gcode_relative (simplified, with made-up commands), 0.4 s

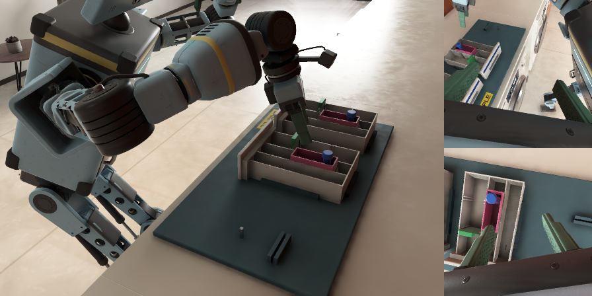R 580 -321 187, 35 -1 -94, -2 -100 0, 70. L 374 90 341, -7 -84 -54, -95 21 -21, 110. Base. Camera 488 -1032 593, -9 84 -54, 100 8 -3

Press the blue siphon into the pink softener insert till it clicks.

T1 G91 G1 X-23.8 Y-35.6 Z19.9 A0.0 B0.0 C0.0 S69.2
